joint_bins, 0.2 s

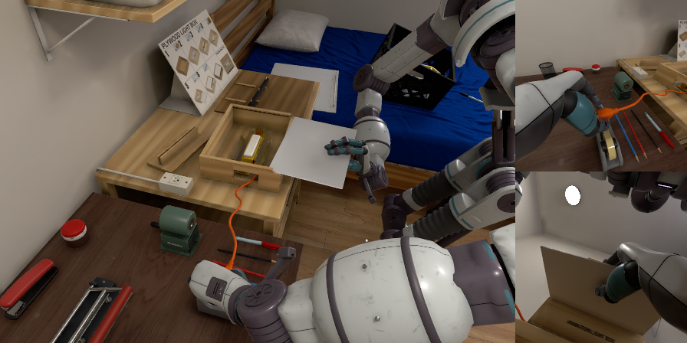R joints 57 24 -111 104 -116 -94 105, 389 134 84, 90 38 21, -23 1 97, 0, tips 21 47 153, 34 67 154, 8 64 155. L joints 66 97 -76 87 165 -34 -50, 542 663 92, 7 -53 -84, -100 -4 -6, 10, tips 22 -35 153, 24 -75 155, 9 -56 78. Torso joints 477. Base. Camera 379 1039 764, 20 -72 -66, -95 -30 4

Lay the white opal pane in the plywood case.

130 129 128 127 130 129 133 0 128 128 128 128 128 128 128 128 128 128 128 128 128 128 128 128 0 128 128 128 128 128 128 128 128 128 128 128 128 128
